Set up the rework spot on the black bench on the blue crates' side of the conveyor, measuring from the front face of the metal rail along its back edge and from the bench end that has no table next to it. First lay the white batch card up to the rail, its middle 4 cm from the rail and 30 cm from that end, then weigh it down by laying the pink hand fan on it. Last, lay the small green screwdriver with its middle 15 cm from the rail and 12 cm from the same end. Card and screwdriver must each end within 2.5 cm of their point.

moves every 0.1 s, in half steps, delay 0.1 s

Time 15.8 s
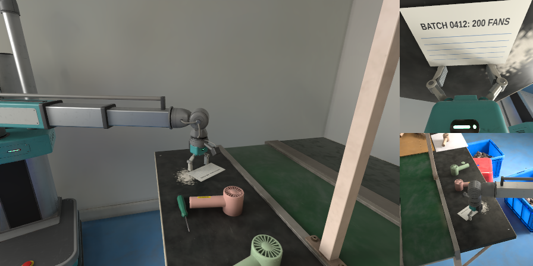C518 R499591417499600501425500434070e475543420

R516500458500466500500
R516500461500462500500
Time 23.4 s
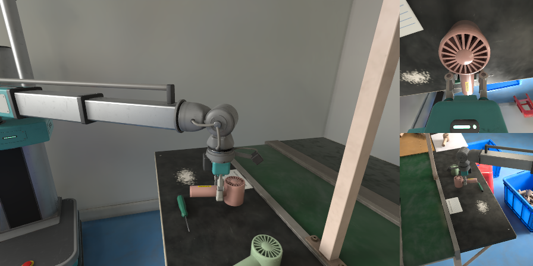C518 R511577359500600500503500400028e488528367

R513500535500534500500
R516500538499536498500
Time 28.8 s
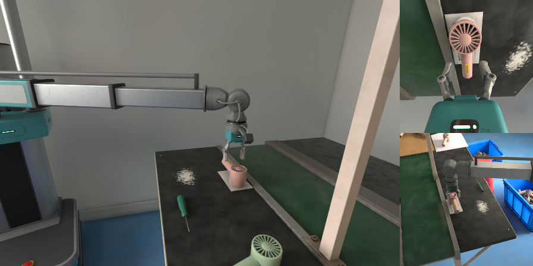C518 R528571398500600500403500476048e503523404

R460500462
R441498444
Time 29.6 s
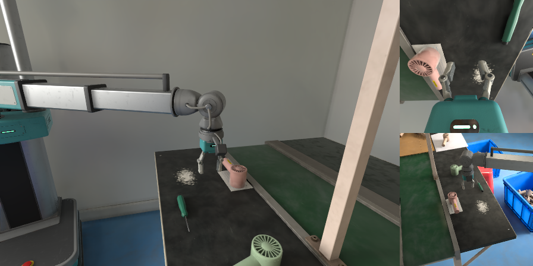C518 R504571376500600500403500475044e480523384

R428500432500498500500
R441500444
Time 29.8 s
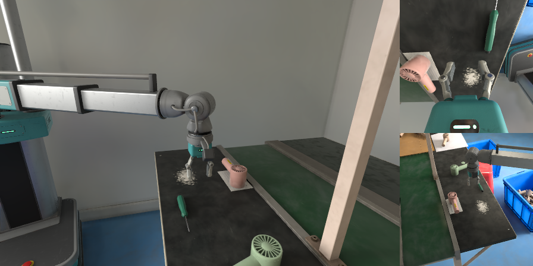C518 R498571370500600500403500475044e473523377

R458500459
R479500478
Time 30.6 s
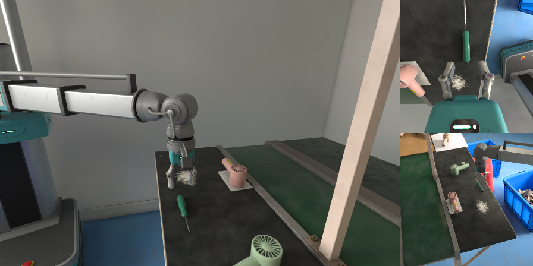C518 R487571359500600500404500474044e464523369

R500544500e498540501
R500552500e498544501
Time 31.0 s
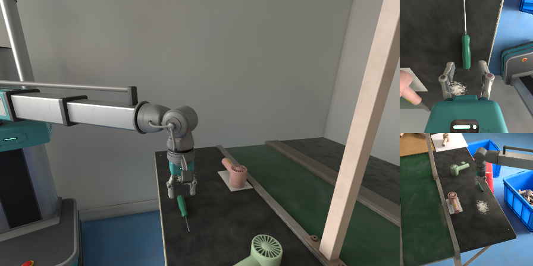C518 R487580359500600500404500474044e464530369

R500546500e498544501
R500530500e498530501
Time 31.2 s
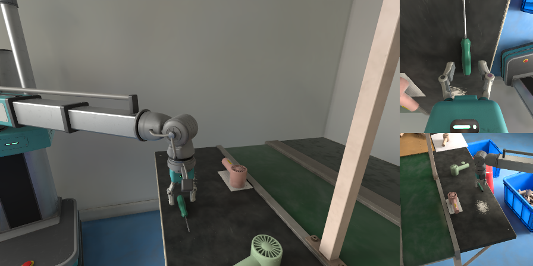C518 R487585359500600500404500474044e464535369

hold
hold
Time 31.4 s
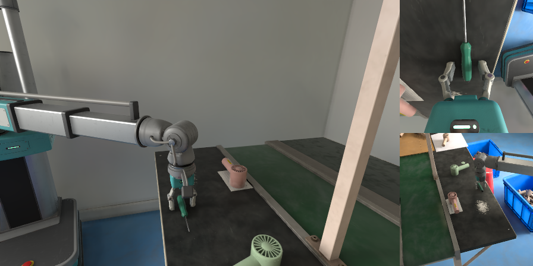C518 R487588359500600500404500474044e464539369

hold
hold
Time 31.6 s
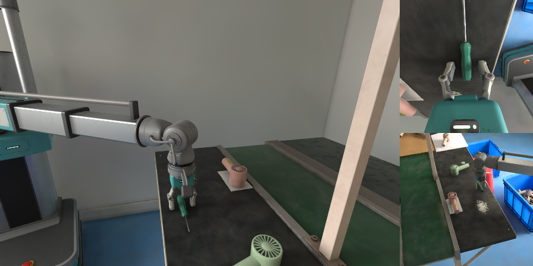C518 R487588359500600500404500474044e464539369

R498500501500500500467
R498500501500502500500
R498500501500506500500
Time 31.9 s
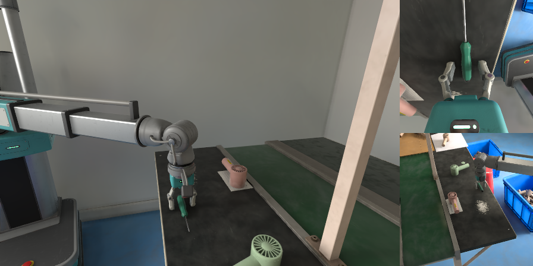C518 R487588359500600500404500474044e464539369

hold
hold
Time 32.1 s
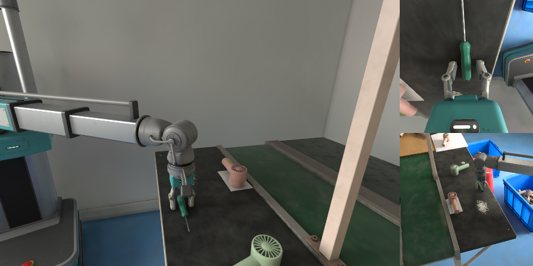C518 R487588359500600500403500476033e464539369

hold
hold
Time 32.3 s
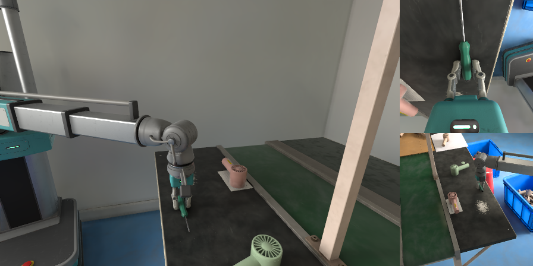C518 R487588359500600500403500476017e464539369

R499498498
R499488498e499490498
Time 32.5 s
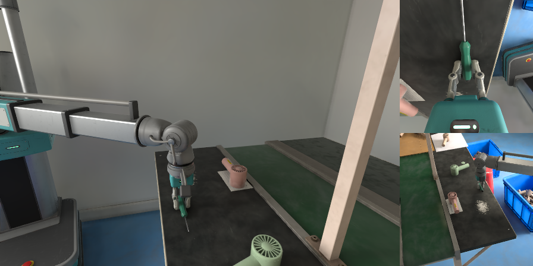C518 R487588359500600500403500476017e464539369

R500474500500500500490e500474500
R500462500e500464500
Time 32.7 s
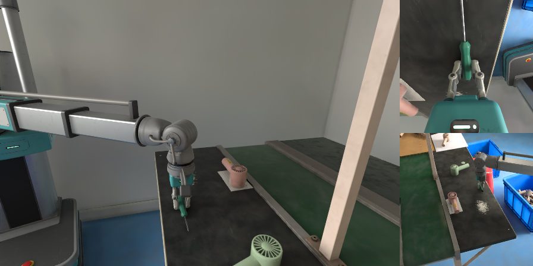C518 R487587359500600500403500476017e463538369

R500464500e500464500
R500476500e500476500
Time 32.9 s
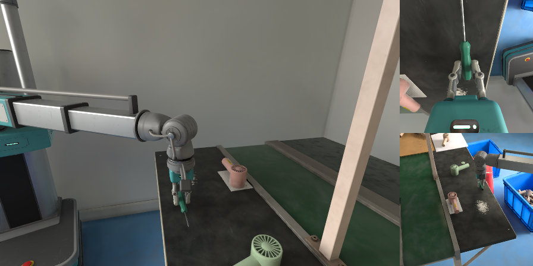C518 R487584359500600500403500476017e463534369

hold
hold
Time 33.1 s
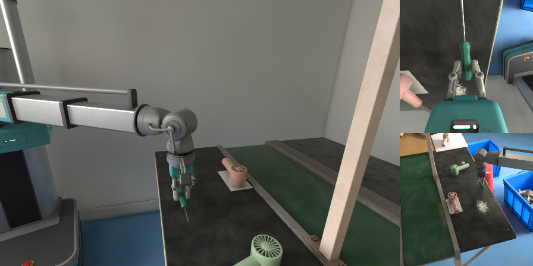C518 R487580359500600500403500476017e464531369

hold
hold
R500500527
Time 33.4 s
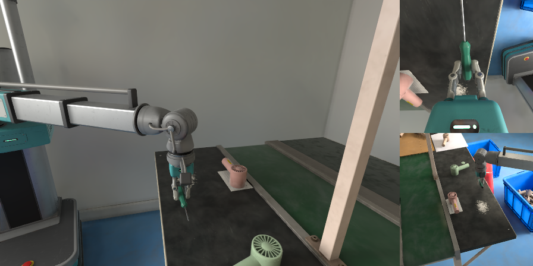C518 R487580359500600500403500476017e464531369

R501500556
R500498584
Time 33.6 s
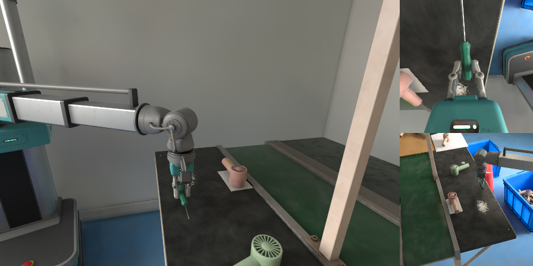C518 R487580363500600500403500476017e464531371

R500500599
R502500608500498500500
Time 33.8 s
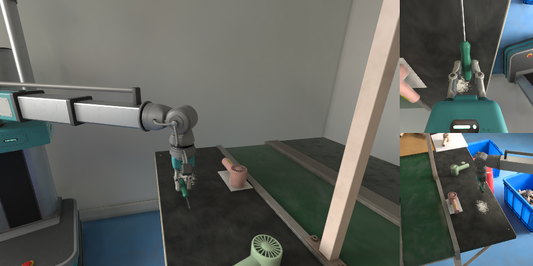C518 R487580372500600500403500476017e463531379

R502500608
R502500608
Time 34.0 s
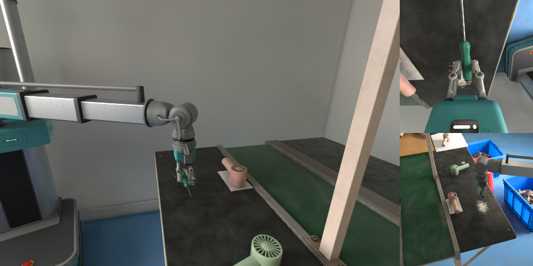C518 R487580381500600500403500476017e463531389

R502500608
R501500606
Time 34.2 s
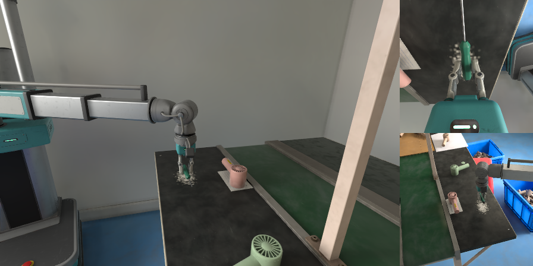C518 R488580396500600499403500475017e463531399

R501500606
R501500606
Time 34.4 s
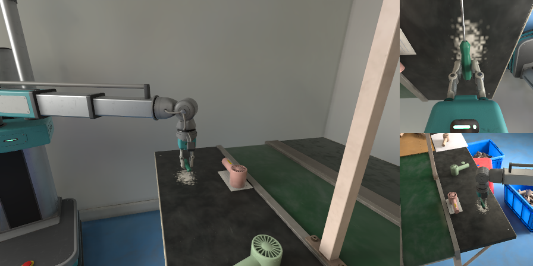C518 R488580407500600499403500476017e463531409

R502500605
R501500606
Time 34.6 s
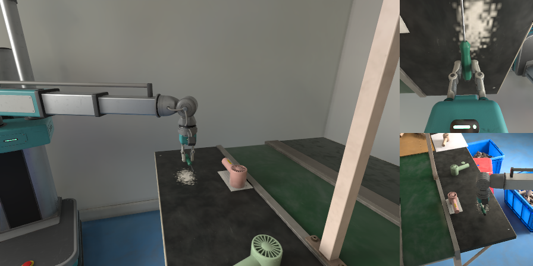C518 R488580419500600499403500476017e463531420

R501500603
R501500586502498499500
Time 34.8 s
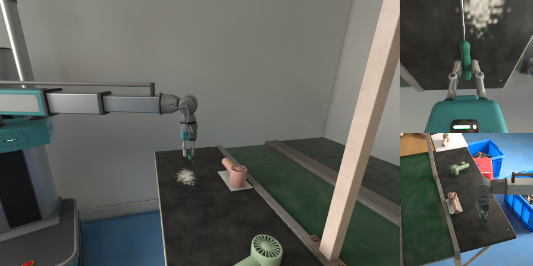C518 R488580430500600499403500475017e463531430

R502500560
R501500532
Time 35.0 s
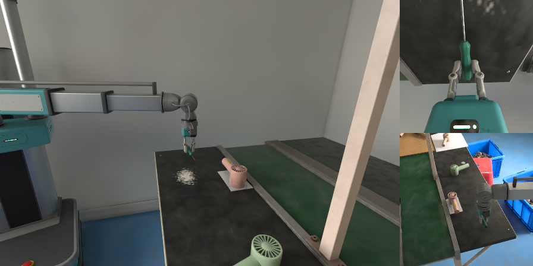C518 R488580438500600500403500475017e463531438

hold
hold
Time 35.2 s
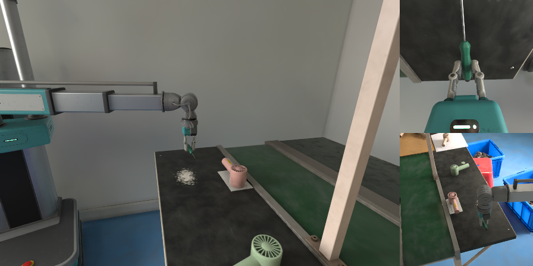C518 R489580441501600500403501475017e463531442

hold
hold
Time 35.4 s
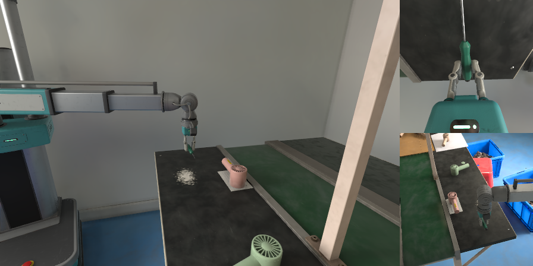C518 R489580441501600500403501475017e463531442

hold
R500504500
R500516500e501518502
R500532500e501532502
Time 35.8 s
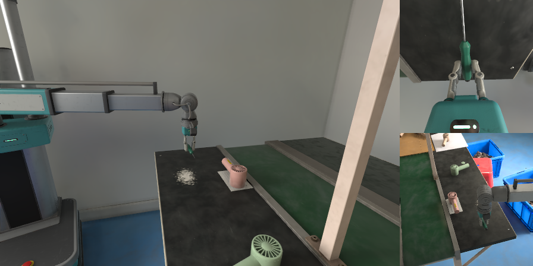C518 R489580441501600500403501475017e463532441

R500538500e501538502
R500532500e501532502
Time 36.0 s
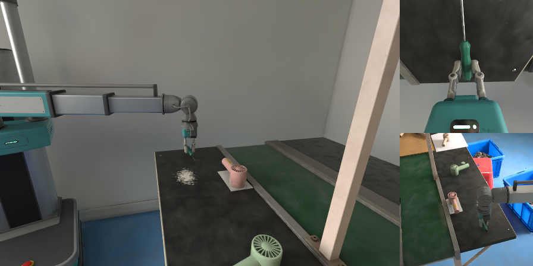C518 R489584441501600500403501475017e463535442

hold
hold
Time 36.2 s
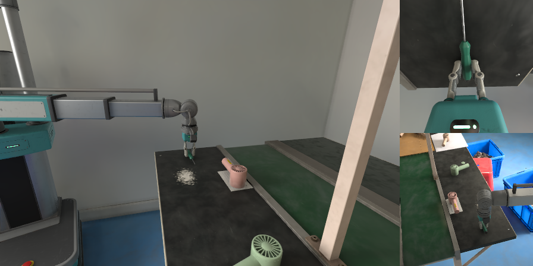C518 R489587441501600500403501475017e463538442

hold
hold
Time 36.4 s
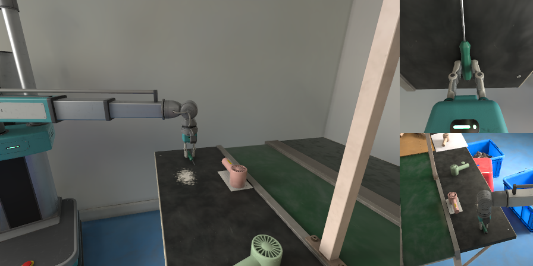C518 R489588441500600500403501475017e463539442

hold
R500500500500500500522
hold
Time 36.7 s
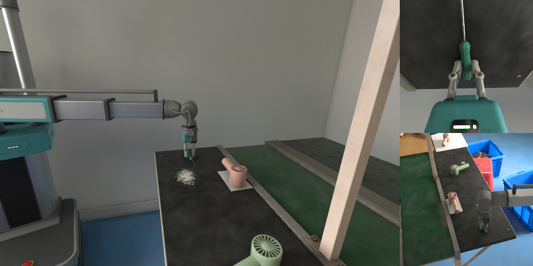C518 R489588441501600500403501475017e463539442

hold
hold
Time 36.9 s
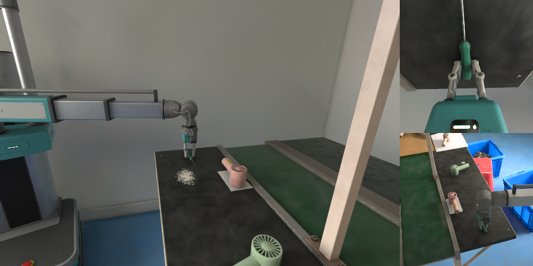C518 R489588441501600500403501475018e463539442

hold
hold
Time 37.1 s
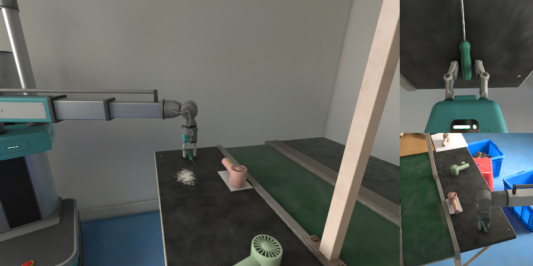C518 R489588441501600500403501475035e463539442

hold
hold
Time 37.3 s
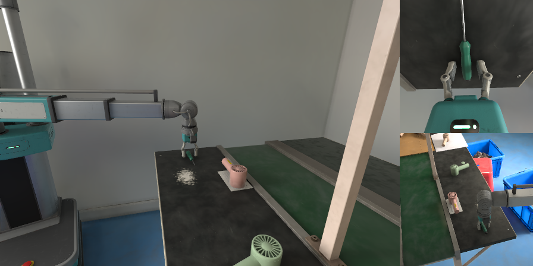C518 R489588441501600500403501475039e463539442

R500496500
R500486500e500486500
R499470498e500470500
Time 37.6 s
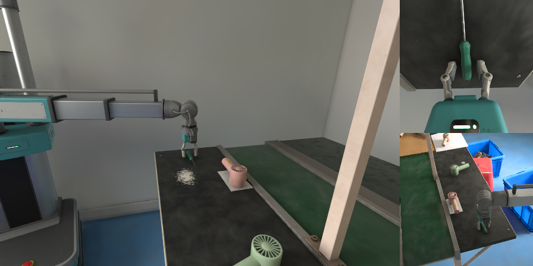C518 R489587441501600500403501475039e463539442

R499454498e500460500
R500442500e501454502
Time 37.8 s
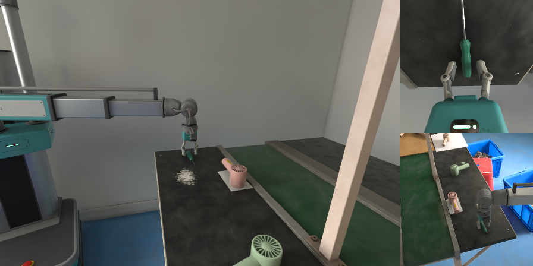C518 R489585441500600500403501475039e463536442

R500440500e501454502
R500442500e501456502
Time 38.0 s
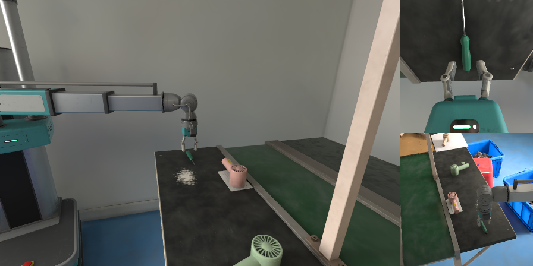C518 R488581441501600500403501475039e463531441

R500442500e501456502
R500442500e501456502
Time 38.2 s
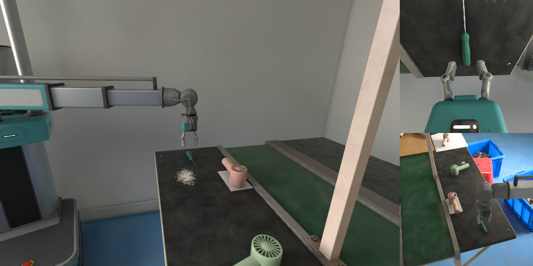C518 R489574441501600500403501475039e463526441

R500442500e501456502
R500446500e501456502
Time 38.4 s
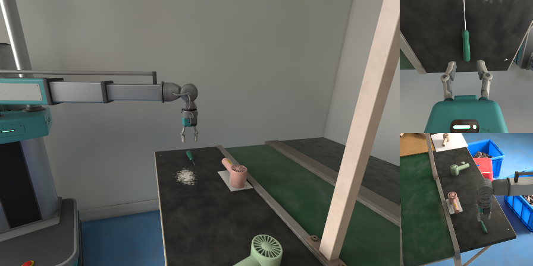C518 R489570441501600500403501475039e463521441

R500456500e501456502
R500472500e501474502
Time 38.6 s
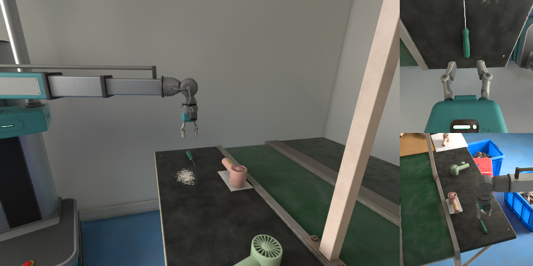C518 R489565441501600500403501475039e463516442

hold
hold
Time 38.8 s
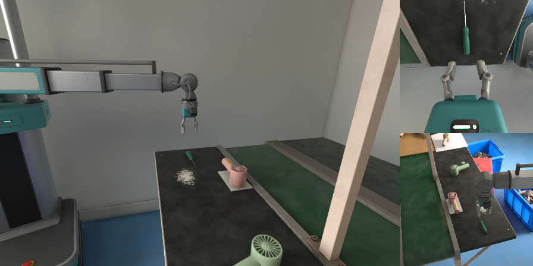C518 R489561441501600500403501475039e463512442

hold
hold
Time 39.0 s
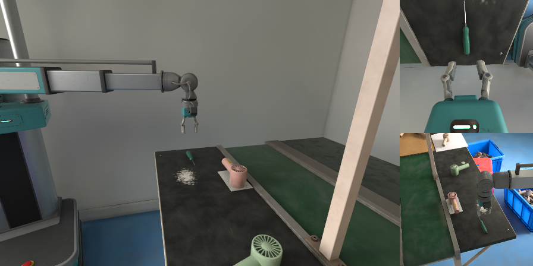C518 R489561441500600500403500475039e463512442

hold
hold
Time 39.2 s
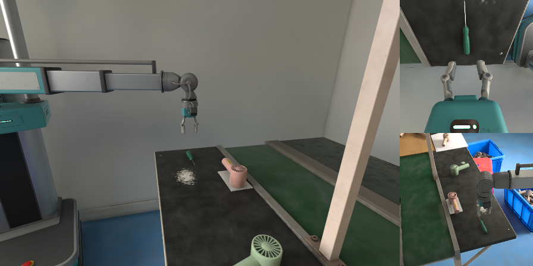C518 R489561441501600500403501475039e463512442

hold
hold
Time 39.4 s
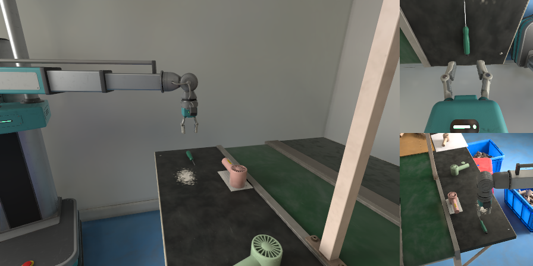C518 R489561441501600500403501475039e463512442

hold
hold
